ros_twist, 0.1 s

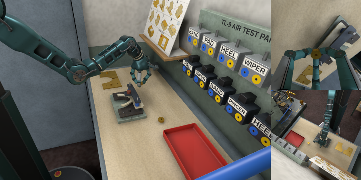R 497 332 136, 0 0 -100, -90 -44 0, 25, tips 0 -21 151, 18 10 151, -18 11 151. Base. Camera 519 -482 655, -5 82 -57, 100 7 1

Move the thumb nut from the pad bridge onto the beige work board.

twist: {linear: {x: 0.160, y: -0.045, z: -0.122}, angular: {x: 0.02, y: 0.00, z: -0.23}}
gripper: {position: 0.011}
thumb: {thumb_x: 0.000, thumb_y: 0.000, thumb_z: 0.000}
index: {index_x: 0.000, index_y: 0.000, index_z: 0.000}
middle: {middle_x: 0.000, middle_y: 0.000, middle_z: 0.000}
cmd_vel: {linear: {x: 0.000, y: 0.000}, angular: {z: 0.00}}
